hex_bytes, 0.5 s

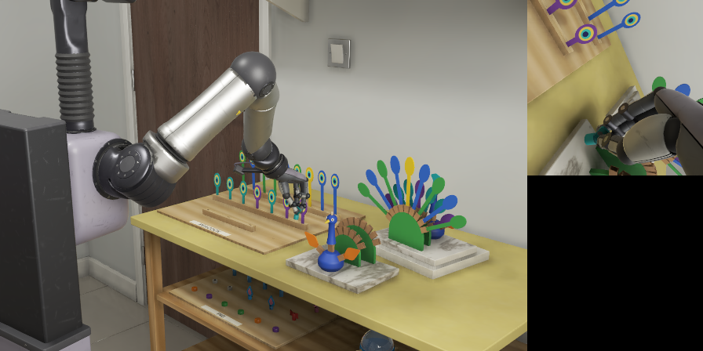R 78 538 1607, 20 97 -15, 72 -4 69, 0, tips 13 35 104, 20 43 105, 5 43 105, -8 34 50. Base. Camera 660, 0 27 96, 100 1 0

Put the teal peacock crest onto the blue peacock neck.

35B71F6B47B581A805FFF80080080080080080080080080080080D7EC800800800
